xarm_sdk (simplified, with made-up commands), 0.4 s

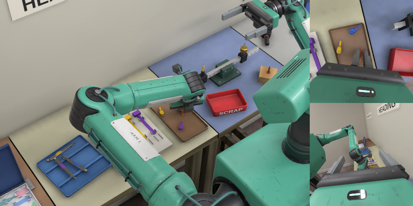R 545 -273 1112, 9 99 -7, 100 -9 -4, 110. L 575 -95 822, 38 -16 -91, -39 -92 0, 12. Camera -286 624 2043, 56 -39 -73, -58 -82 0
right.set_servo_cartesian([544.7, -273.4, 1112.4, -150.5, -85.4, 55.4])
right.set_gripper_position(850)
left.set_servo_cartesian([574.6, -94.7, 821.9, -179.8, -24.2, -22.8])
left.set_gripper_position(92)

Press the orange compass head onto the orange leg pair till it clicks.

right.set_servo_cartesian([544.7, -273.5, 1112.4, -151.4, -85.4, 56.3])
left.set_servo_cartesian([574.5, -93.4, 829.9, -179.8, -24.2, -22.8])
left.set_gripper_position(0)
